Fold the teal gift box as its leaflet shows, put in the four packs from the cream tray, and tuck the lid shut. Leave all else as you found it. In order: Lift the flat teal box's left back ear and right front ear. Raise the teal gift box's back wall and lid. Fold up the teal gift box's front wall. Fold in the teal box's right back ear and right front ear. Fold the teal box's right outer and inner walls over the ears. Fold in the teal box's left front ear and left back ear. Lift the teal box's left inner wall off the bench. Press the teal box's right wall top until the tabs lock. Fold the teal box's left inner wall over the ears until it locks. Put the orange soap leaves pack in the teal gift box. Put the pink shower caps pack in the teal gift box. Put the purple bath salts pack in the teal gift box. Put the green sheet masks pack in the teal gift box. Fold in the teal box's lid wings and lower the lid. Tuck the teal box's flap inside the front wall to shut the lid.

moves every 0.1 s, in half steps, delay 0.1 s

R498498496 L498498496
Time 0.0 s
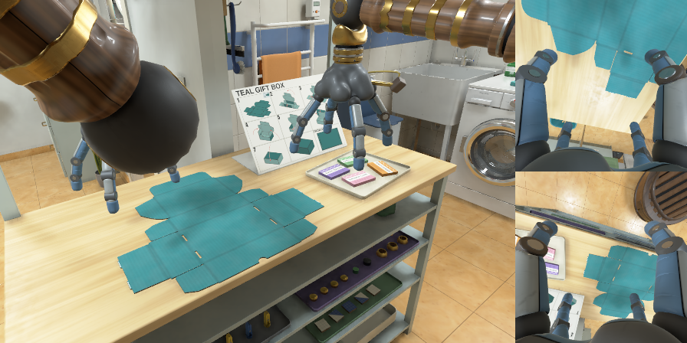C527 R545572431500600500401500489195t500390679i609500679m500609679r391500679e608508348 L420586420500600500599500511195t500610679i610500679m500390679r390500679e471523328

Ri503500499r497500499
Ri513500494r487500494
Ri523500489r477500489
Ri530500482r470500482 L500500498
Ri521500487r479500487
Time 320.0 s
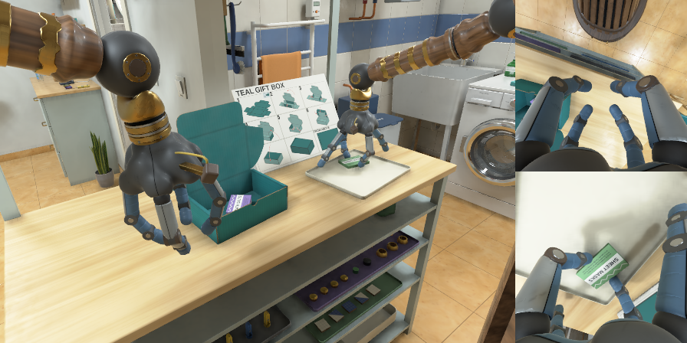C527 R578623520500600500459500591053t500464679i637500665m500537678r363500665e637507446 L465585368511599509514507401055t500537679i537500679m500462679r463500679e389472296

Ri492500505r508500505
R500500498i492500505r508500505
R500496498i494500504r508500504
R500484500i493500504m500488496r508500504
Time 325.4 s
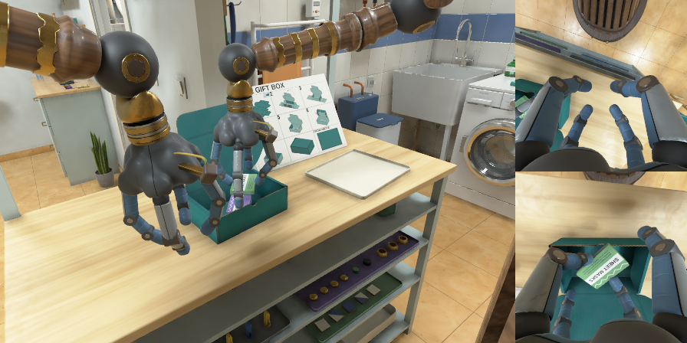C527 R487597438500600500400500509051t500466678i596500684m500537678r405500683e587504457 L465585368511599509514507401055t500537679i537500679m500462679r463500679e389472296

Ri485500502r513500502
Ri485500502r511500502
hold
hold
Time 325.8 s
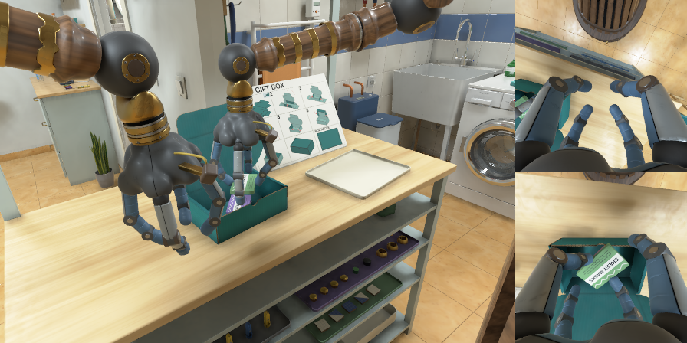C527 R487597438500600500400500509051t500466678i578500687m500537678r420500686e587504457 L465585368511599509514507401055t500537679i537500679m500462679r463500679e389472296

Ri505500498r510500501
Ri505500498r510500501
Rr510500501
Ri499500499r509500501
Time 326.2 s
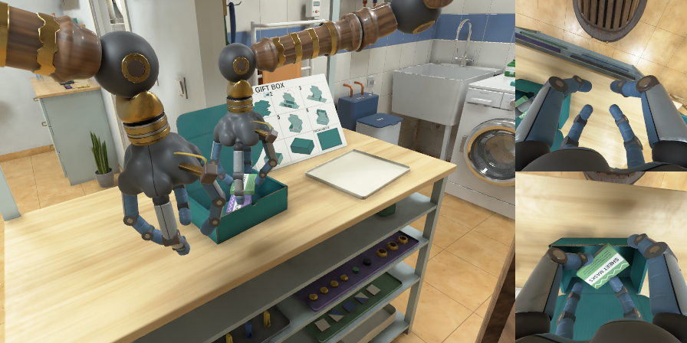C527 R487597438500600500400500509051t500466678i579500686m500537678r430500687e587504457 L465585368511599509514507401055t500537679i537500679m500462679r463500679e389472296

Rr509500501
Ri497500499r510500501
hold
hold
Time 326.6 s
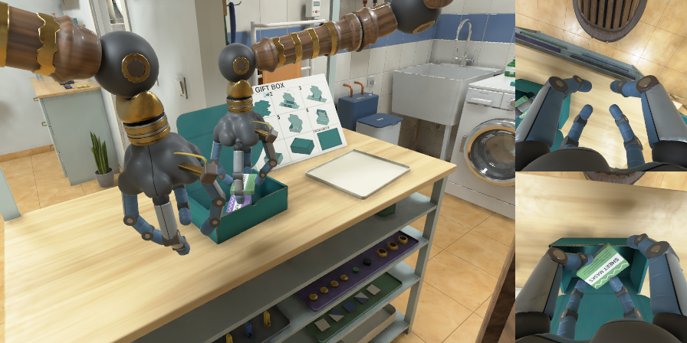C527 R487597438500600500400500509051t500466678i576500685m500537678r441500689e587504457 L465585368511599509514507401055t500537679i537500679m500462679r463500679e389472296

hold
Ri496500499r512500499
hold
Ri496500499r512500499
Ri496500499r512500498
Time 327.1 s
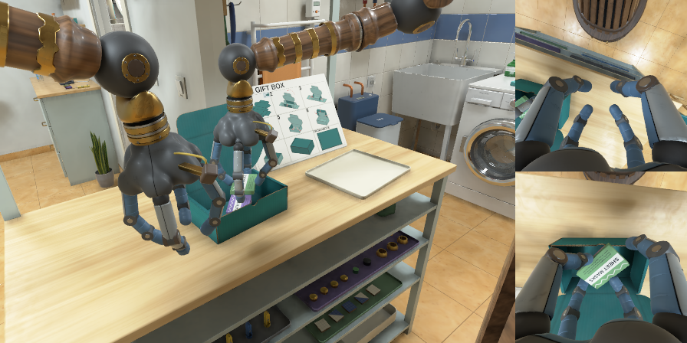C527 R487597438500600500400500509051t500466678i573500684m501537678r449500688e587504457 L465585368511599509514507401055t500537679i537500679m500462679r463500679e389472296

Ri496500499m498467482r512499498
Ri496500499
hold
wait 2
R483504522
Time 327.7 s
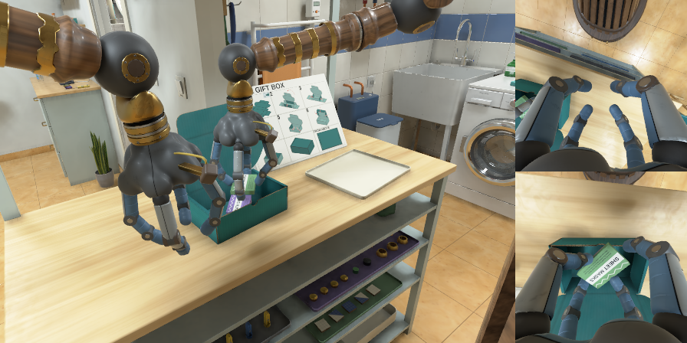C527 R487597438500600500400500509051t500466678i567500682m502537678r450501689e587504457 L465585368511599509514507401055t500537679i537500679m500462679r463500679e389472296

R467512542
R470522536
R482532520
R495540509e483510492
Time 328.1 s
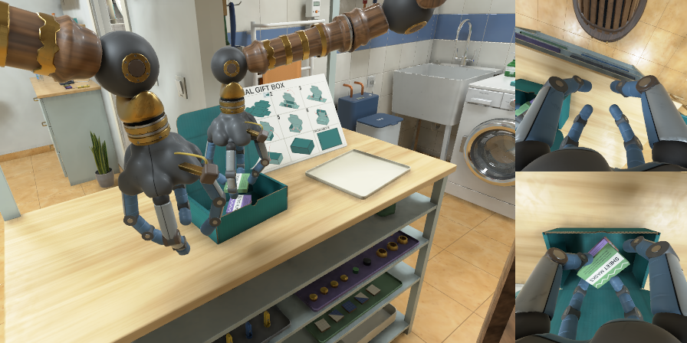C527 R482600444500600500400500509051t500466678i567500682m502537678r450501689e582504456 L465585368511599509514507401055t500537679i537500679m500462679r463500679e389472296

R502544502
R504542500
R504538498
R502532500
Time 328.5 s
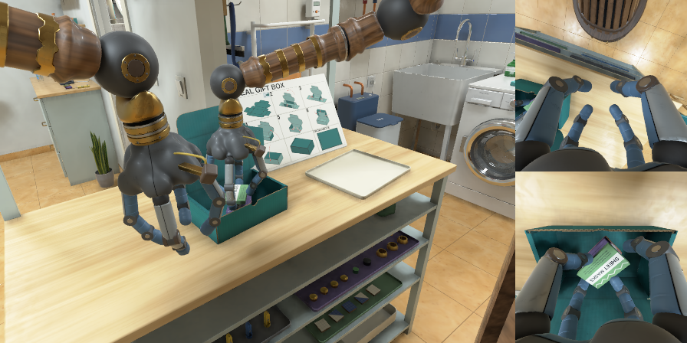C527 R481610445500600500400500509051t500466678i567500682m502537678r450501689e580507454 L465585368511599509514507401055t500537679i537500679m500462679r463500679e389472296

R502524500
R502512498
Ri497500498
hold
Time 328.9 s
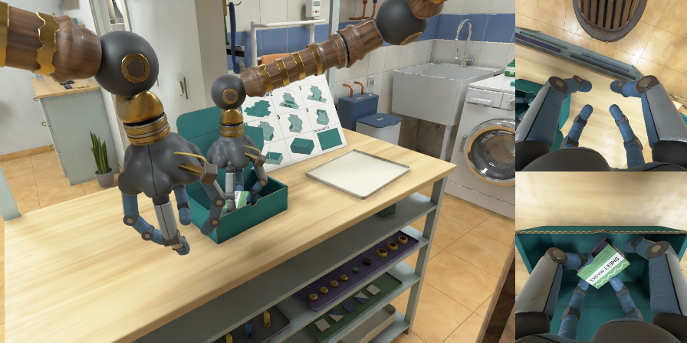C527 R480615446500600501400500509051t500466678i567500682m502536678r450500688e579509452 L465585368511599509514507401055t500537679i537500679m500462679r463500679e389472296

Ri496500498
Rt500500497i498500498m499493496r494500499
Rt500491498m498506499
Rm497506499r494500499
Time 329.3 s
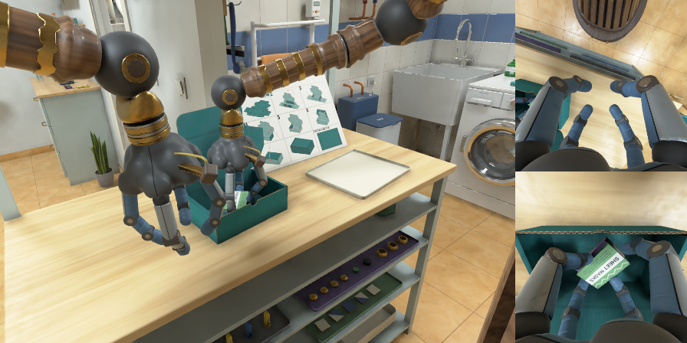C527 R480615446500600502400500509052t500464678i562500680m502536678r449500688e579509452 L465585368511599509514507401055t500537679i537500679m500462679r463500679e389472296

Rt500489499m498507500r494500499
Rt500494501m500507501r494500499
Rt500499502m501504502r494500498
R504498500m501501502r494500498
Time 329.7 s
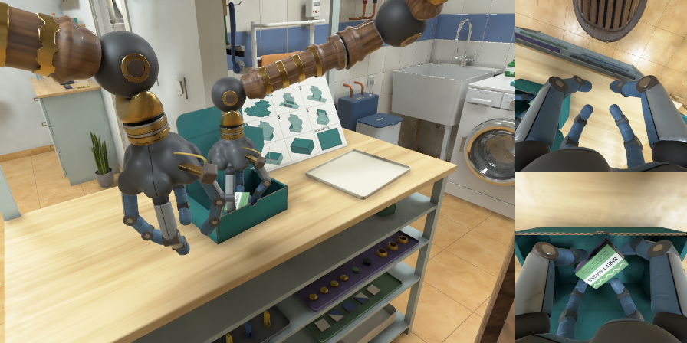C527 R480616445500600500400500509072t500452677i562500679m500544677r440500687e579510452 L465585368511599509514507401055t500537679i537500679m500462679r463500679e389472296

Rt500502501r494500498
Rt500501501m500499500r494500498
Rr494500498
Rr496500498
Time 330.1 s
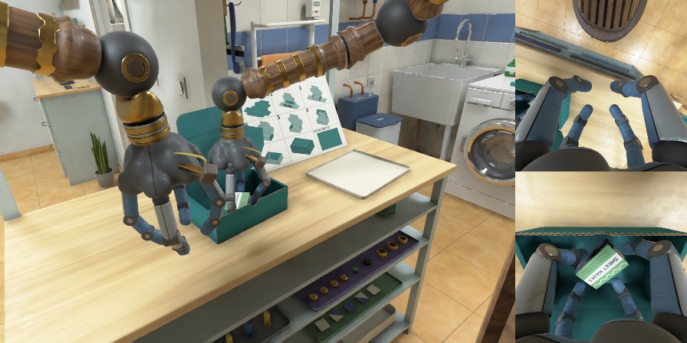C527 R481616445500600500400500509070t500455679i562500679m500545679r434500684e579510452 L465585368511599509514507401055t500537679i537500679m500462679r463500679e389472296

Rr499500498
Rr501500498
R502494500r503500498
R502470500r503500498
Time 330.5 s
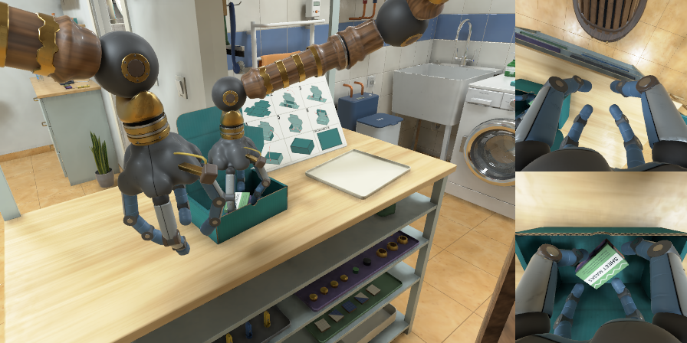C527 R481616445500600500400500509070t500455679i562500679m500544679r432500681e579510452 L465585368511599509514507401055t500537679i537500679m500462679r463500679e389472296

R504444498r504500498e504474520
R509424493r503500499e511466525
R521418489r502500499e523470523
R543430491498504500500e545478521
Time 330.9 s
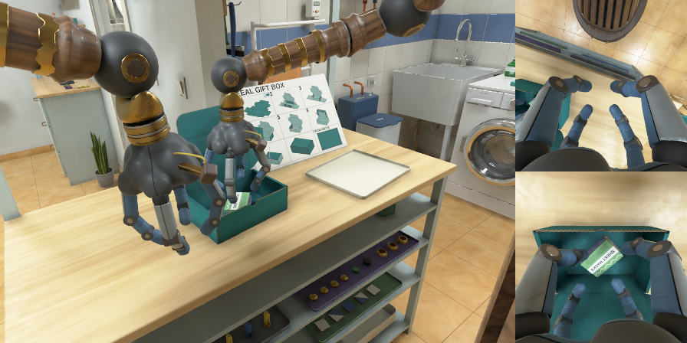C527 R482603445499600500400499509070t500455679i562500679m500544679r437500679e581505455 L465585368511599509514507401055t500537679i537500679m500462679r463500679e389472296

R564444496496506502500
R581458504494510503500
R592466513494512503500
R598470514494512503500e603488500
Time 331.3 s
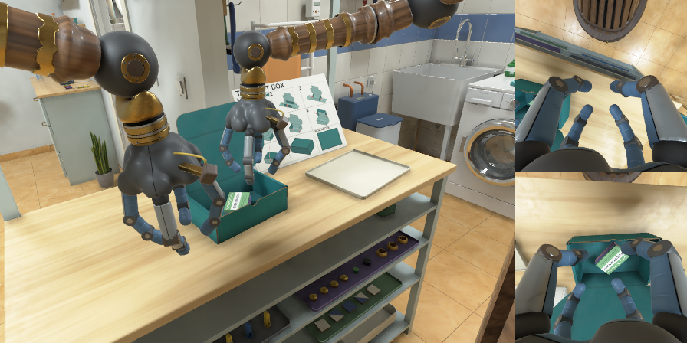C527 R499590445497600498401497516070t500455679i562500679m500544679r438500679e603501459 L465585368511599509514507401055t500537679i537500679m500462679r463500679e389472296

R598470514494512503500e604484495
R596472512494512503500e603484487
R594472513494512503500e603484481
R596470514494512503500e600480478
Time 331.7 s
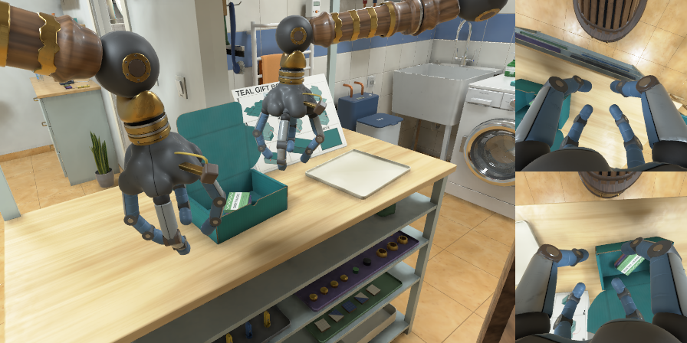C527 R517585447493600496403494524070t500455679i562500679m500544679r438500679e622499457 L465585368511599509514507401055t500537679i537500679m500462679r463500679e389472296

R596470514494512503500
R596470512494512503500
R588474511494510503500
R553484508496506500500
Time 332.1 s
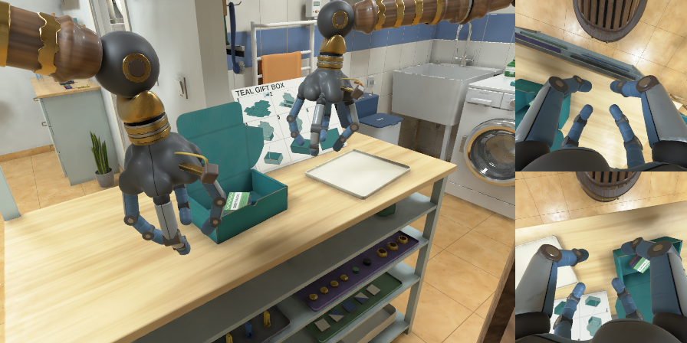C527 R540577451489599493406492533070t500455679i562500679m500544679r438500679e650493448 L465585368511599509514507401055t500537679i537500679m500462679r463500679e389472296

R518494502
hold
hold
hold
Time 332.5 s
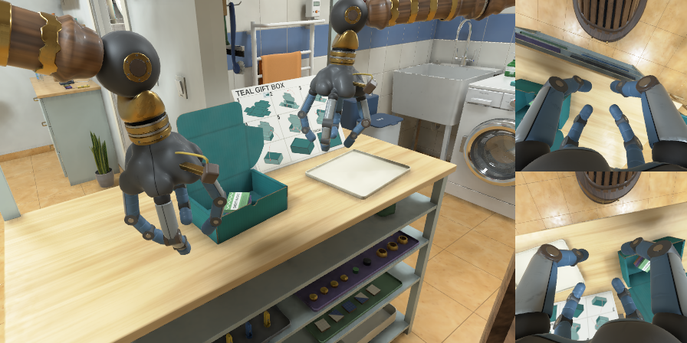C527 R542577451489599492406493534070t500455679i562500679m500544679r438500679e652492447 L465585368511599509514507401055t500537679i537500679m500462679r463500679e389472296

hold
R502498496
R502498496
hold
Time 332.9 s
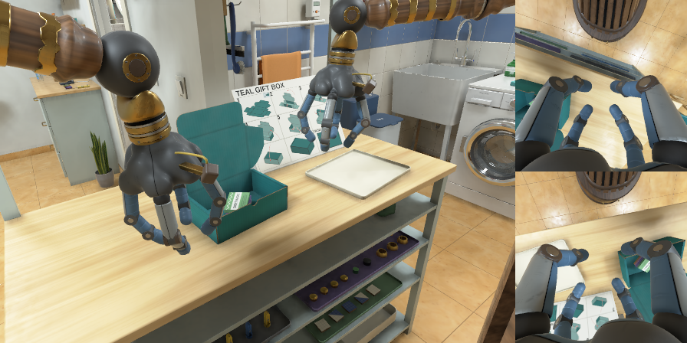C527 R542577451489599492406493534070t500455679i562500679m500544679r438500679e652492447 L465585368511599509514507401055t500537679i537500679m500462679r463500679e389472296

hold
Rt500508500i492500501m500493500r509500500
Ri494500502r506500502
Ri494500502r506500502
Ri492500501r507500501
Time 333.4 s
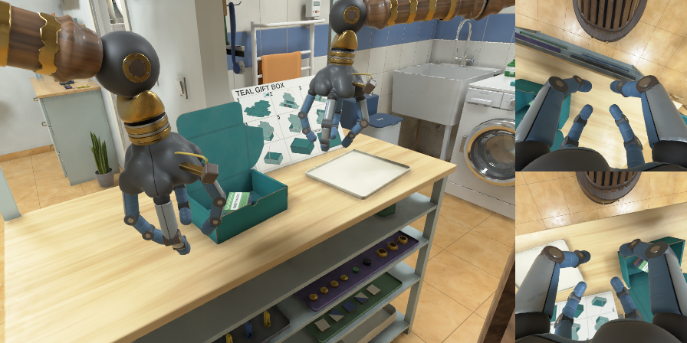C527 R542577451490599492406493534059t500461679i557500680m500540679r443500679e652492447 L465585368511599509514507401055t500537679i537500679m500462679r463500679e389472296

Ri491500500r509500500
Ri490500499r510500499
Ri490500499r510500499
Ri490500499r509500499
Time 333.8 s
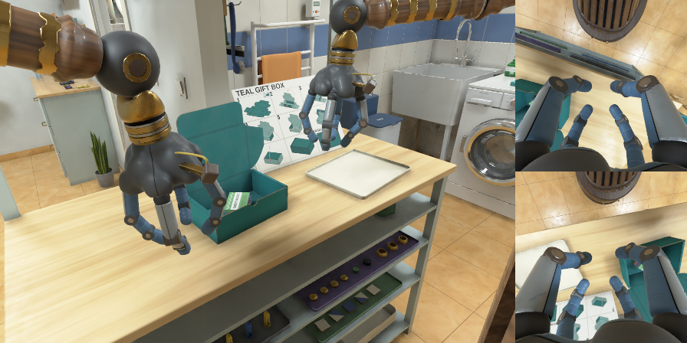C527 R542577451490599492406493534055t500463679i548500680m500538679r452500680e652492447 L465585368511599509514507401055t500537679i537500679m500462679r463500679e389472296

Ri492500499r508500499
hold
hold
R476486521507492505500 L484482536505506505500
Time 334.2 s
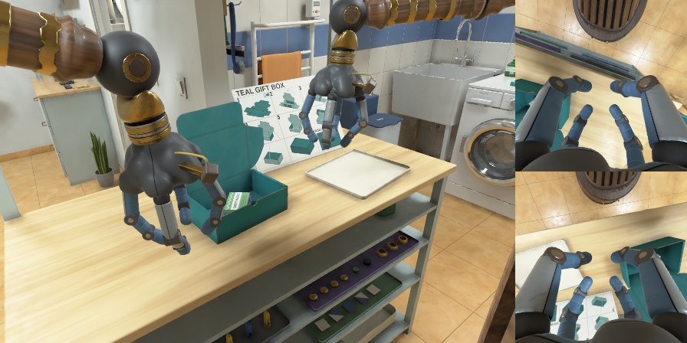C527 R542577451490599492406493534055t500463679i538500679m500538679r462500679e652492447 L465585368511599509514507401055t500537679i537500679m500462679r463500679e389472296

R451472546513482510500 L469464576509512509500
R441468558515478510500e462478535 L465458591509514511500e495460561
R440470556516480512500e462478533 L463460591511514511500e497458559
R442470553516482512500 L465458589511514511500e498460553
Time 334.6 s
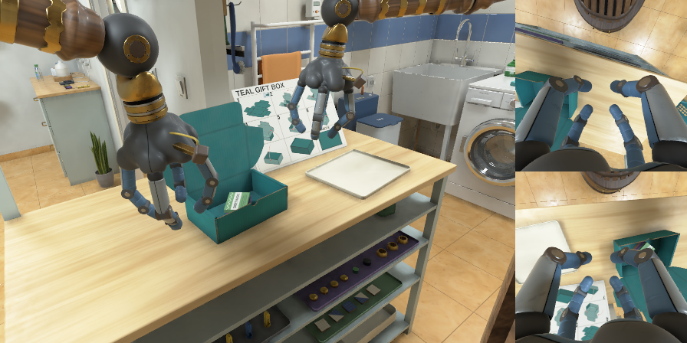C527 R533572460485599498404486523055t500463679i537500679m500538679r463500679e647489452 L459579381506599513507513401055t500537679i537500679m500462679r463500679e389466305

R444470553515482510500 L466458585511514511500e502464550
R442478551513486508500 L466460585511512511500e504468548
R435490548509492507500 L462464585511512511500e506468548
R431500549 L459476590509510507500e508476547
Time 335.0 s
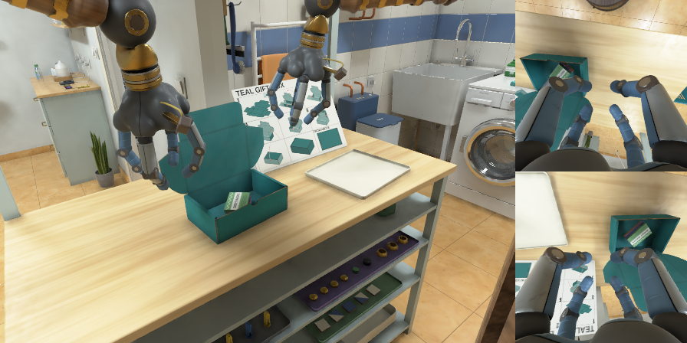C527 R519567473478597505403477508055t500463679i537500679m500538679r463500679e638485458 L451570402500598520495520402055t500537679i537500679m500462679r463500679e389458316

R429506549 L457488592506506503500e512490549
R433510542 L455500590e517502554
R439514532 L458508588502500502500e519510556
R453520510 L475516574e520522552
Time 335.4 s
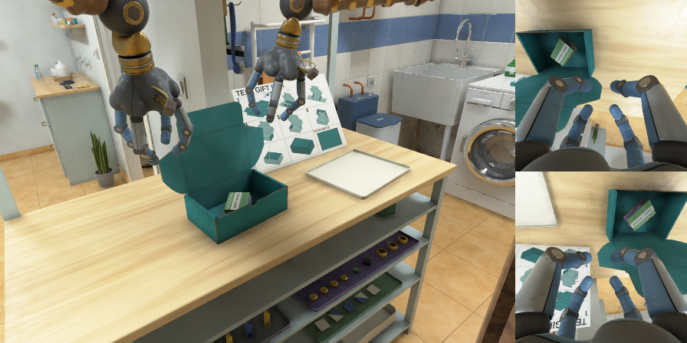C527 R502569485476597506403476507055t500463679i537500679m500538679r463500679e620486464 L440568425498597524489524403055t500537679i537500679m500462679r463500679e392455330

R465526490502500502500 L493524557e522526550
R471532477 L515532540
R475534475 L530538529
R475534473 L535542524
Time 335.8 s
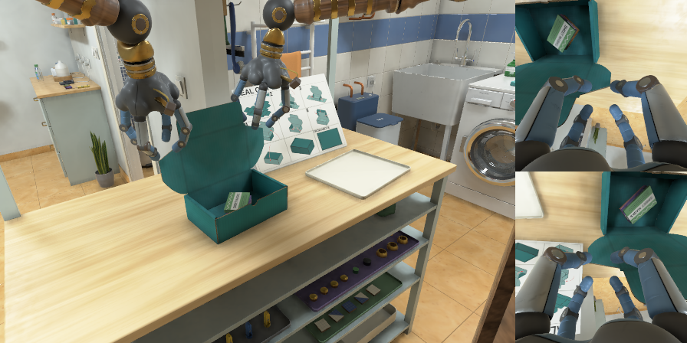C527 R495574484476597506403476507055t500463679i537500679m500538679r463500679e614489464 L439573437498597524489524403055t500537679i537500679m500462679r463500679e396459337

R475532475 L531540524
R484520486 L520526514
R495506493
hold
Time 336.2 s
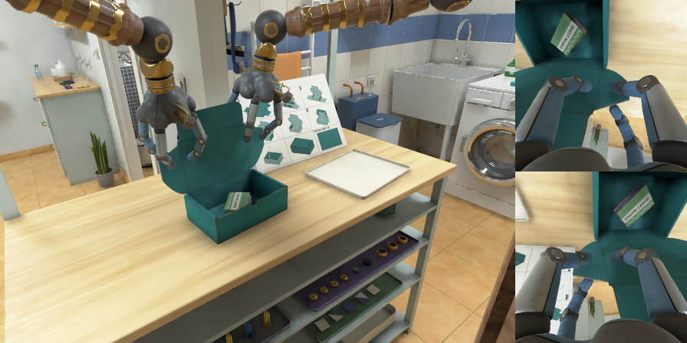C527 R489581480476597507403476506055t500463679i537500679m500538679r463500679e609493462 L445581443497597524489524403055t500537679i537500679m500462679r463500679e400466344

hold
L502498496
hold
L502500500
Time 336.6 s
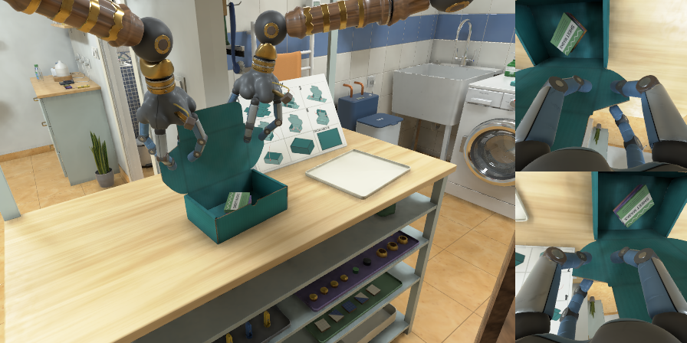C527 R490581479476597507403475506055t500463679i537500679m500538679r463500679e609493462 L445581442497597525489524404055t500537679i537500679m500462679r463500679e400466344

R500498500 L502498502
hold
L500498498
hold
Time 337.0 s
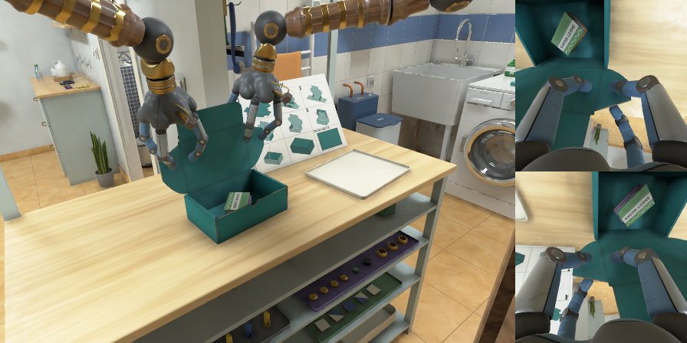C527 R489581480476597507403475506055t500463679i537500679m500538679r463500679e609493462 L445581443497597525489524404055t500537679i537500679m500462679r463500679e400466344

hold
R500498496494526501500 L502500498501472494500e504512503
R497500494486552504500 L504500500502446486500
R499500494484562504500e494534483 L506498499502440484500
R501498492484562504500 L505498495502438484500
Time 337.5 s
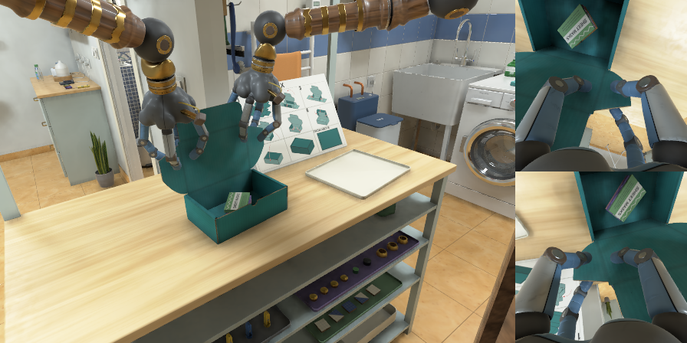C527 R489581479476597506409475532055t500463679i537500679m500538679r463500679e609497461 L446581443498597525517525405055t500537679i537500679m500462679r463500679e400469343

R505496487486562504500 L509496493502438486500e504536485
R506496483487562506500 L513496488502440486500e504534485
R506496479485558506500 L519494490504442483500e506540481
R505494477481556508500i500502499r502497500 L521494491504444479500e505544475
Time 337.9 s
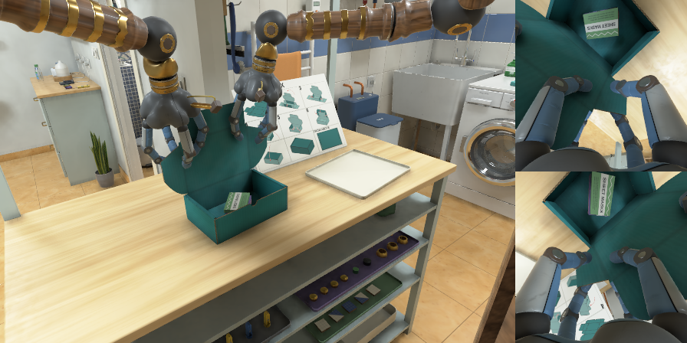C527 R490580477475597507435479573055t500463679i537498679m500538679r462502679e610505456 L448580442498597525561521423055t500537679i537502679m500462679r462499679e401477339

R497492474477546513500i501506499r503493499 L524492497507454475500e504546467
R489492473474534515500i502509499r505491498 L527492503513466472500i501496500e505550459
R480492472474520519500i504509500r507491498 L529492511517478472500i501496500r504504499e505546457
R476492471478508521500i506508502r508492497 L530494516519492475500r504505499
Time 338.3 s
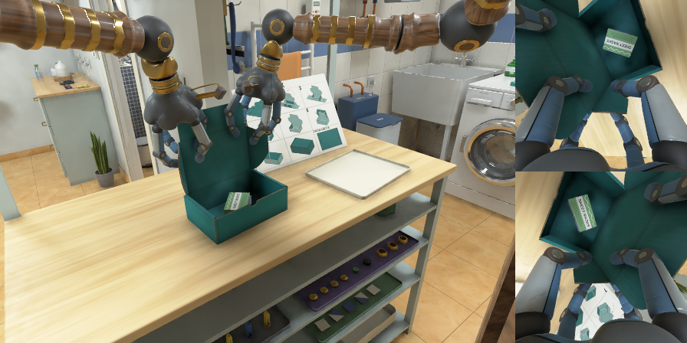C527 R488579471466594496464490593055t500463679i536503677m500538679r462498679e614515447 L454579443509594533586510449055t500537679i537499679m500462679r460498679e402489328

R477494475488490520500 L526496519518510486500i501500500r505505499
R479498480500474516500 L522498515516528498500i500501500
R486500486513460510500i498492500r498507501e496484515 L517500510513542510500
R491500489521450508500i496491500r497509502e495474523 L513500505512550519500r505503499
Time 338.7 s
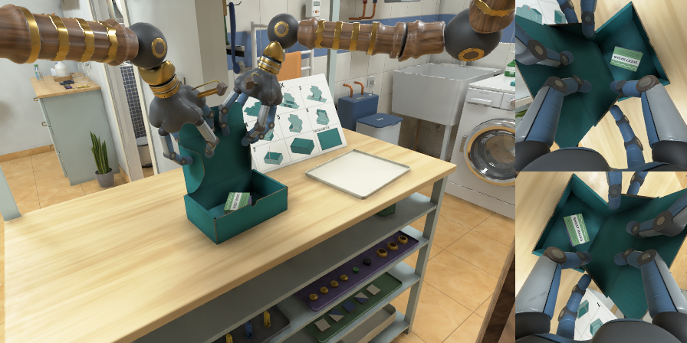C527 R484578467457590489454489588055t500463679i540507679m500538679r464494678e615518445 L458578446518590540578512439055t500537679i538499679m500462679r461501679e402492326

R495500493519456508500i497492499r495509502e494480519 L508500503510542517500
R497500492513472505500i499499500m500496500r498510501 L504500502505528511500m501502499r506498499
R500498496502498502500i500501500m502492499r501509499 L502498500502504502500r506497499
R502496500490520499500m503489497r505508498 L498496496497480490500m501503499
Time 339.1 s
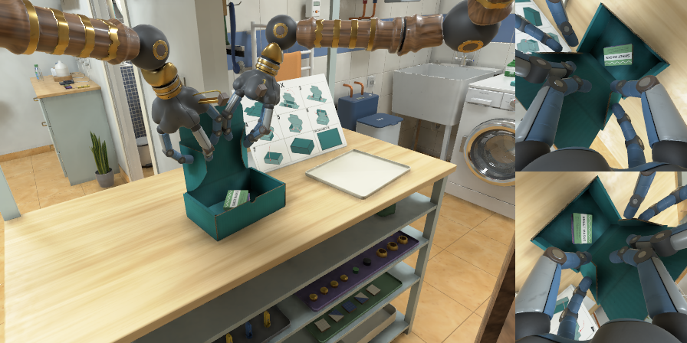C527 R483578466457590489434477571059t500463679i537498679m498541680r459501681e615514448 L460578447519590540558523422057t500537679i537500679m499461679r462506679e400486329

R506496501481538496500i500501500m505487496r509505496 L495496493492462483500m501503499r505496498e506524487
R509496505479548492500m503488496r511502496 L491496491489452479500m500503499r505495498e508526487
R513498508485542490500m499491496r513497495 L486498488488456487500r504495498
R520500514496530486500 L482500484486468500500m499500500r503496499
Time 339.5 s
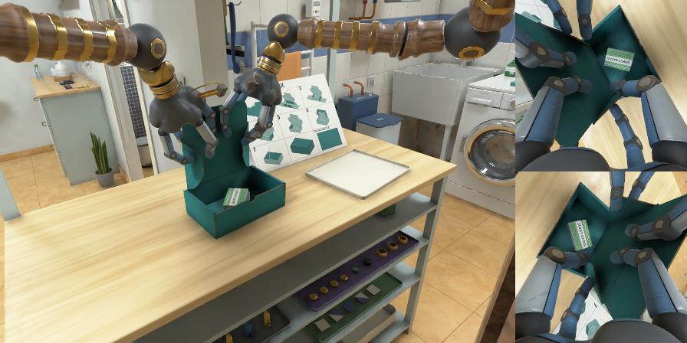C527 R484578468457590489457490590050t500463679i537500679m505532678r464504678e615517445 L458578446518590540581509442054t500537679i537500679m500463678r465501679e401491326

R523504519512512482500 L477502481484488514500
R525502523522498479500e484466534 L475500479483504524500r501499500
R521484520520492481500i500502500m492511503r489500504 L476486483487508524500r498501500
R518468516515490488500i501503500m491513504r487500505 L480470486492510517500r496502501e491454527
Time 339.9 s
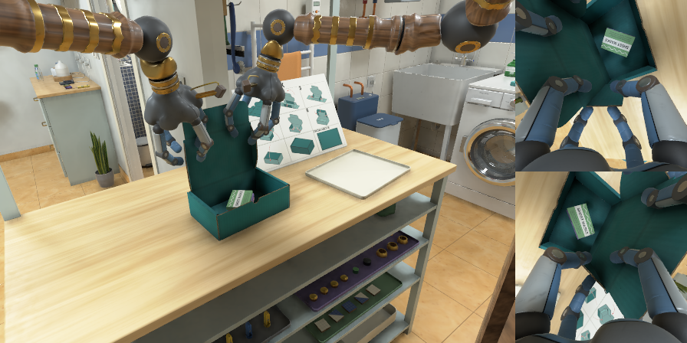C527 R490578473470596502461486591050t500463679i537500679m501532677r469500676e613512450 L451578441504595529583514446055t500537679i537500679m499463679r466498678e401486331

R522458513507486495500m493513504r487499504 L481458478495514507500m501500500
R530458518500482500500i501500500m501502501r497500501 L476456469498518500500
R544472531494474503500i500499500m504496499r503500499 L461472458501526494500
R554490546490466503500 L444492454503534490500e472476435
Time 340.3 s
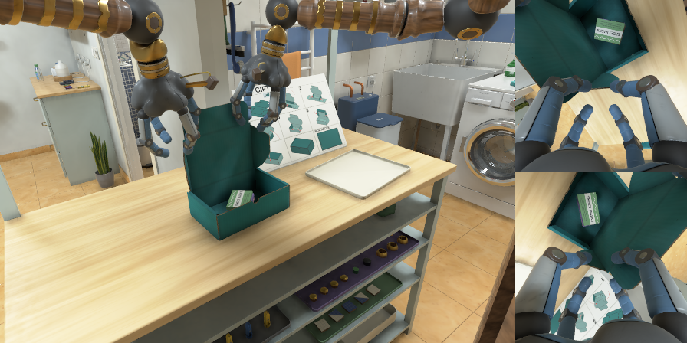C527 R495570477472596501450485585060t500463679i538501679m497542681r458500680e616507453 L447570437504596528576515436055t500537679i537500679m500463679r463500679e397479328

R542512565486472502500i499499500m502496499 L426512469500528486500
R521522574484484500500m501498499r502500500 L420524490496516484500
R508518547488492499500e470482518 L448520500497508488500
R502506516r501500500 L484506500
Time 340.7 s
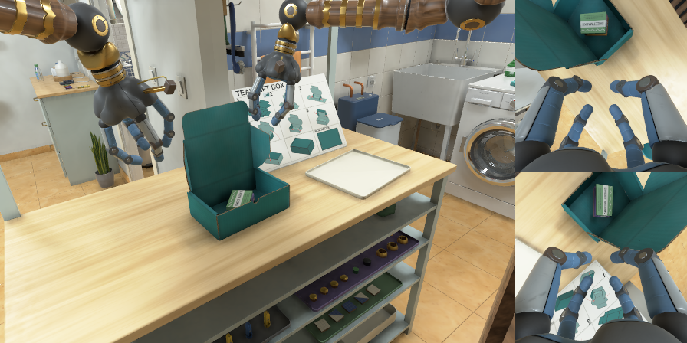C527 R503573491472595485436493576055t500463679i537500679m500537679r462500679e617502456 L431574432520595525564507423055t500537679i537500679m500463679r463500679e393477316

hold
R505494493
hold
hold
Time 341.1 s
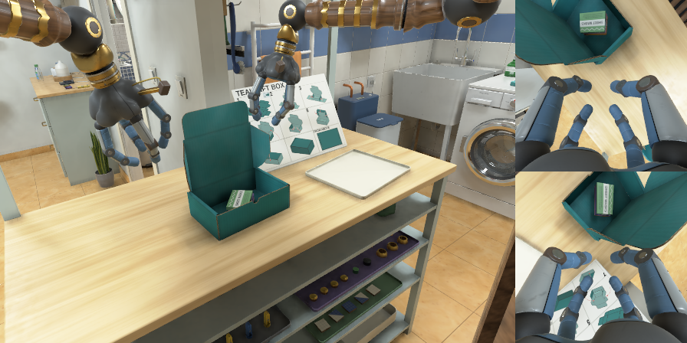C527 R503573491471595485436493576055t500463679i537500679m500537679r462500679e618501456 L432573431520595525564507423055t500537679i537500679m500463679r463500679e393477316

R494520513497504490500 L496516521492502499500
R485538526492506481500 L495532543484504498500
R480538519492504481500 L500534552481504496500
R478526503496504486500 L508528547486502498500
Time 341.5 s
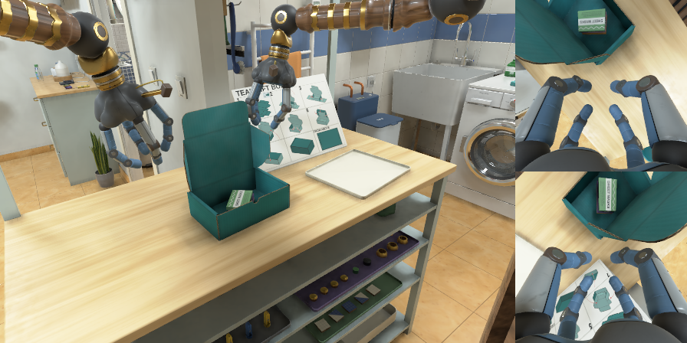C527 R500580495481596481438503578055t500463679i537500679m500537679r463500679e606499459 L431579439522596515562498422055t500537679i537500679m500463679r463500679e398479330

R476510483499502492500 L524516535492502499500e529502569
R474500467 L539504523
R473496459 L545498519500500502500
R475498461e478502499 L544500517
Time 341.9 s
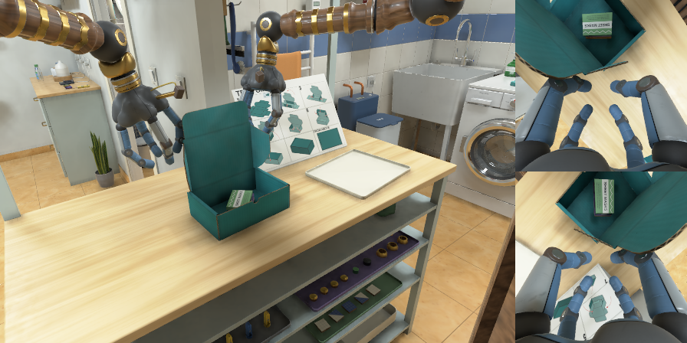C527 R495581490484597480438506579055t500463679i537500679m500537679r463500679e601500460 L438581446523597511561494421055t500537679i537500679m500463679r463500679e403480340

R480502464502500502500e484502500 L542502515
R484502466502500502500 L539502509502500502500
R490502465507500505500 L541500503507500505500
R492500465509500509500t500499500 L538500499511500509500
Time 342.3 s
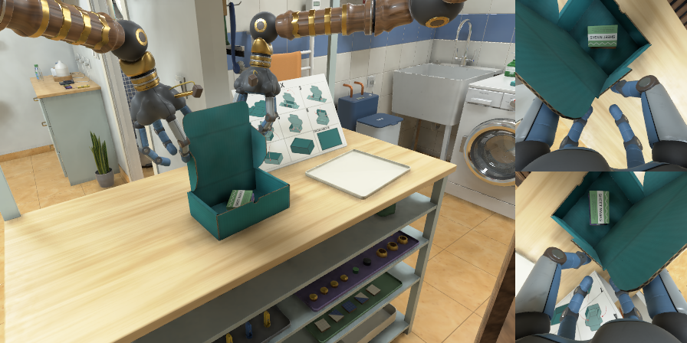C527 R491582483483597483438503579054t500463679i537500679m500537679r463500679e601502459 L447582448521597512561497421054t500537678i537500679m500463679r463500679e405480344

R495498474 L526498497t500501501
R499498488502500502500t500498500
Rt500498500
hold
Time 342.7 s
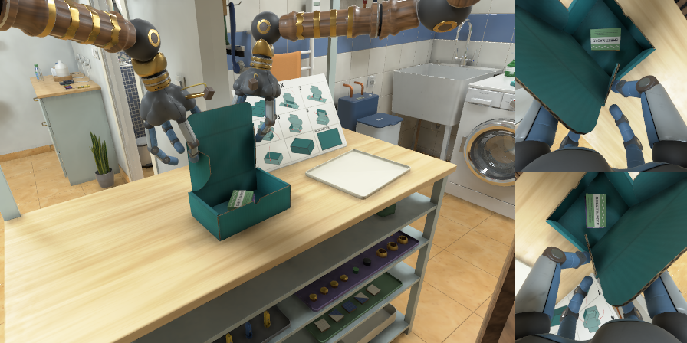C527 R490582480480597486438499579056t500462679i537500679m500537679r463500679e603503457 L450582448518597515561501421055t500537679i537500679m500463679r463500679e404480343

Rt500500501 Lt500501500
R502500496502502502500t500501501 L503500496504498502500
R512504484513502510500t500503501 L510504485513498510500e492498485
R523508471525500519500t500504500 L521510471525500519500e484498470
